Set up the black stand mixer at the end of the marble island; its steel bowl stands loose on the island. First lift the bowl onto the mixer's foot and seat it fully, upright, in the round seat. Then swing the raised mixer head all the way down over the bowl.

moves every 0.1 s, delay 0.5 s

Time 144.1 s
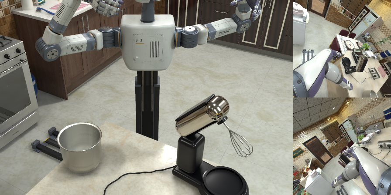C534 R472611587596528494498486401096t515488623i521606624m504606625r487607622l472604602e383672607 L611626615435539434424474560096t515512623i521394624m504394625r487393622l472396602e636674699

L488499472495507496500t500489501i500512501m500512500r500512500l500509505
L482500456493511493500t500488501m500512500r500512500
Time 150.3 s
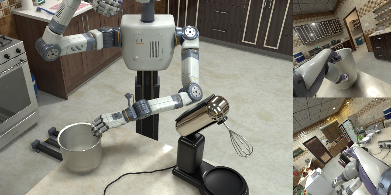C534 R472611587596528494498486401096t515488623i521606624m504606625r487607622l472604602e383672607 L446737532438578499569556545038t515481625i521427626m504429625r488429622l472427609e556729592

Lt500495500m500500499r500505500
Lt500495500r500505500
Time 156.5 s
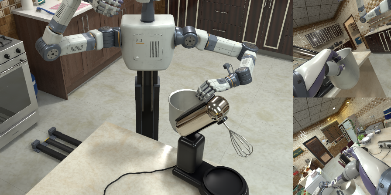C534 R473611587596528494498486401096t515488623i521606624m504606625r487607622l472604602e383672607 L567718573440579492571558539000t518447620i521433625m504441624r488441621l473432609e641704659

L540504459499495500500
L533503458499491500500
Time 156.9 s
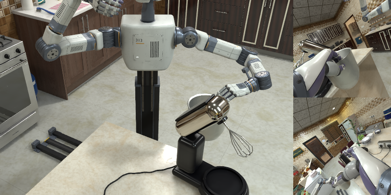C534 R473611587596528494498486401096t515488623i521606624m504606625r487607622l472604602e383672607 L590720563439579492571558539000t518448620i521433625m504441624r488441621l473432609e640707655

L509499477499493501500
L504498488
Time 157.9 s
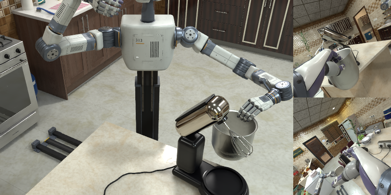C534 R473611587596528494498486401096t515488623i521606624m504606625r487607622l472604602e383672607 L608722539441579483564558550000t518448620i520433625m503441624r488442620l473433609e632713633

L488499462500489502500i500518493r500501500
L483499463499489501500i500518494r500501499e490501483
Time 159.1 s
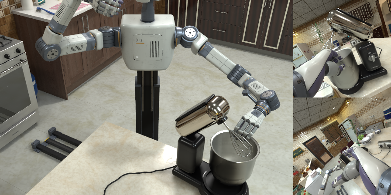C534 R473611587596528494498486401096t515488623i521606624m504606625r487607622l472604602e382672607 L594723506448579467544558569000t518448620i522433625m503441624r487442621l473431609e622715617

Lr500503499
Lr500504499
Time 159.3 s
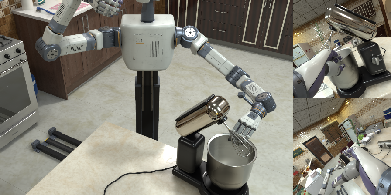C534 R473611587596528494498486401096t515488623i521606624m504606625r487607622l472604602e382672607 L590723503449579465543558570000t518448620i522433625m504441624r487442621l473431609e619716614

hold
Lr500499500
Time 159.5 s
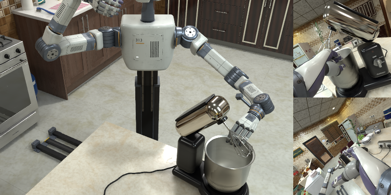C534 R473611587596528494498486401096t515488623i521606624m504606625r487607622l472604602e382672607 L587723500449579465542558570000t518448620i522433625m505441624r487439622l473431609e617715611

hold
hold
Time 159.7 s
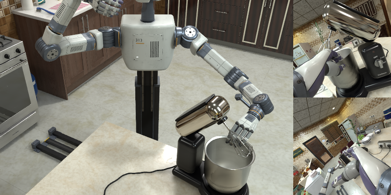C534 R473611587596528494498486401096t515488623i521606624m504606625r487607622l472604602e382672607 L587723499450579464542558570000t518448621i522433625m505441624r488440621l473431609e616715611

Lr500501500l500501500
Lr500502499
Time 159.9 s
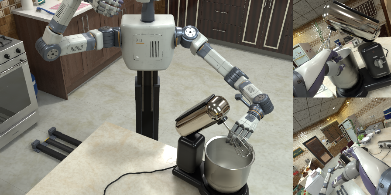C534 R473611587596528494498486401096t515488623i521606624m504606625r487607622l472604602e382672607 L587723499450579464542558570000t518448621i522433625m505441624r487442621l473431609e616715611

hold
L501499501499500501500
L503502503500500501500
L503504503501500501500
L503505502
L501504501
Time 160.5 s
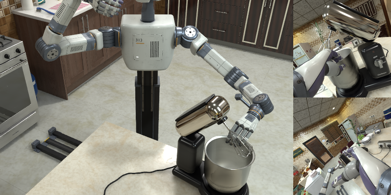C534 R473611587596528494498486401096t515488623i521606624m504606625r487607622l472604602e382672607 L587723499450579464542558570000t518448621i522433625m505441624r487442620l473431609e616715611

L500503500
L499502498
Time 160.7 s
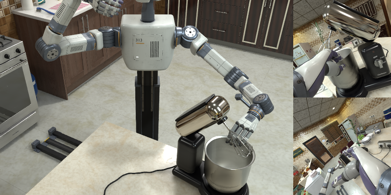C534 R473611587596528494498486401096t515488623i521606624m504606625r487607622l472604602e382672607 L587723499449579465542558570000t518448621i522433625m505441624r487442620l473431609e616715611

L499501498
L499500498500500500500
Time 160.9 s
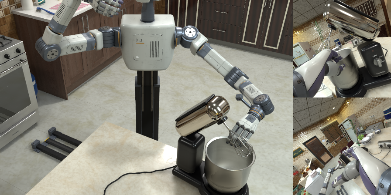C534 R473611587596528494498486401096t515488623i521606624m504606625r487607622l472604602e382672607 L588724500449579466541557571000t518448621i522433625m505441624r487442620l473431609e617716611

L499500497
hold
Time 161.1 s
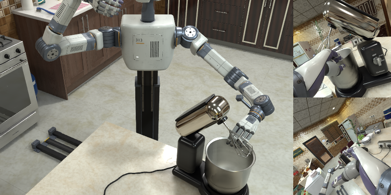C534 R473611587596528494498486401096t515488623i521606624m504606625r487607622l472604602e382672607 L588725500449579466541557571000t518448621i522433625m505441624r487442620l473431609e616716611

L500501500
L501500503498500501500
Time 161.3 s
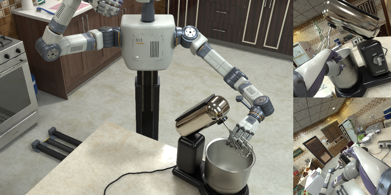C534 R473611587596528494498486401096t515488623i521606624m504606625r487607622l472604602e382672607 L588726499449579466541557571000t518448620i522433625m505441624r487442620l473431609e616716611

hold
L500499501
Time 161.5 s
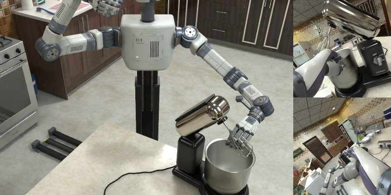C534 R472611587596528494498486401096t515488623i521606624m504606625r487607622l472604602e382672607 L588726499449580467542556571000t518448620i522433625m505441624r487442620l473431609e616716610

hold
hold
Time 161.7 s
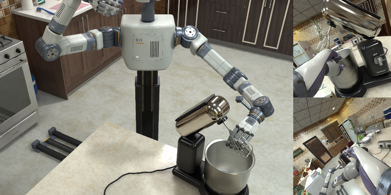C534 R473611587596528494498486401096t515488623i521606624m504606625r487607622l472604602e382672607 L588726498449580467542556572000t518448621i522433625m505441624r487442620l473431609e615716609

hold
hold
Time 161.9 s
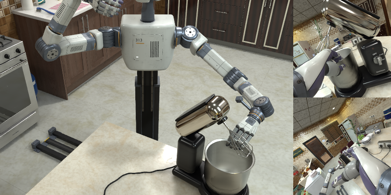C534 R473611587596528494498486401096t515488623i521606624m504606625r487607622l472604602e382672607 L588727499449579467541557571000t518448621i522433625m505441624r487442620l473431609e615716610

hold
hold
hold
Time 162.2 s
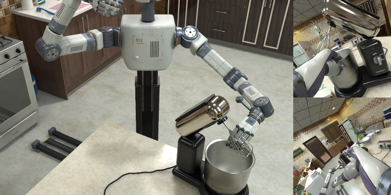C534 R473611587596528494498486401096t515488623i521606624m504606625r487607622l472604602e382672607 L588727499449579466541557571000t518448621i522433625m505441624r487442620l473431609e615716610

L500499500
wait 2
L499500499500500500500t496483490i499514495m500508495r501501500l500501500
Lt497494497i500505499m500503499r500501500
Lt500501500i500499500m500499500r500499500l500499500
L500500500499500500500t500503500i500497500m500497500r499496500l500497500
Lt499505500i500495500m500495500r500495500l500494500
Lt497527503i500485500m500488500r500489501l499488501
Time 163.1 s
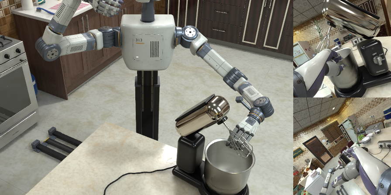C534 R473611587596528494498486401096t515488623i521606624m504606625r487607622l472604602e382672607 L588727499449579466541557571000t518448621i522433625m505441624r487442620l473431609e615716610

Lt497531503m499488500r500490501l499491500
Lt498523502i499494500m499493500r500491501l500498500
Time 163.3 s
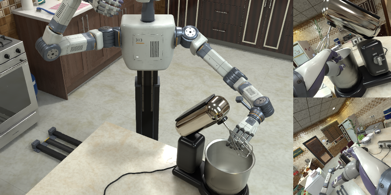C534 R473611587596528494498486401096t515488623i521606624m504606625r487607622l472604602e383672607 L588726499449579467541556572000t519448620i522433625m505441624r488442620l474431609e615716610

Lt499509501i499504500l500504500
Lt499502501i499509500m500500501
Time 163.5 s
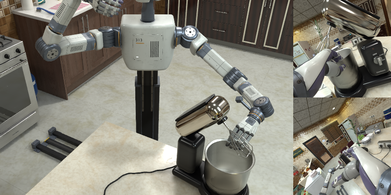C534 R473611587596528494498486401096t515488623i521606624m504606625r487607622l472604602e382672607 L588726499449579466541557571000t519450621i522430625m505438625r487440620l473429609e615716610

Lr500499500
hold
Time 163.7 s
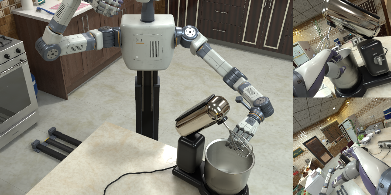C534 R472611587596528494498486401096t515488623i521606624m504606625r487607622l472604602e382672607 L588726499449579466541557571021t517463623i522422625m505432625r488433621l473422610e615716610

hold
hold
